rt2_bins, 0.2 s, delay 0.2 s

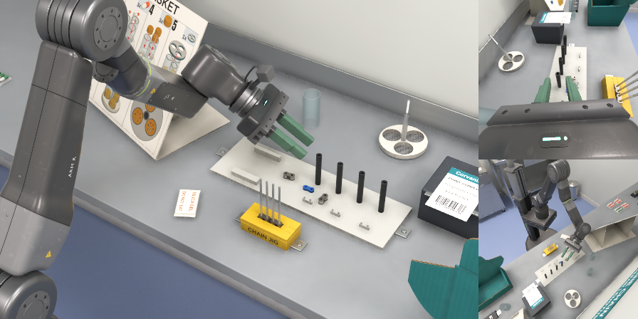R 514 -391 95, -16 -81 -57, -98 20 0, 30. Camera -609 -530 1062, 73 17 -66, 20 -98 -3

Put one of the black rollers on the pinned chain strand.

0 126 117 120 128 128 128 186
